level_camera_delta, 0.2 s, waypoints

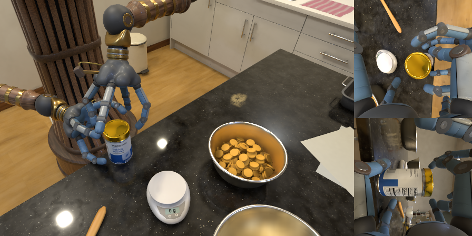R -184 589 542, 88 1 -48, -33 -71 -63, 149, tips 0 -84 179, 84 0 179, 0 84 179, -84 0 179. L -157 518 532, -4 87 -50, -100 0 8, 110, tips 0 65 179, 146 0 157, 0 -65 179, -146 0 157. Camera 672, 3 68 73, 100 -4 0

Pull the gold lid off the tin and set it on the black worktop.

R514502493501500500496t500505500i498500500m500498500r502500500 L500514501501501499499t500500500i500500500m500500500r500500500
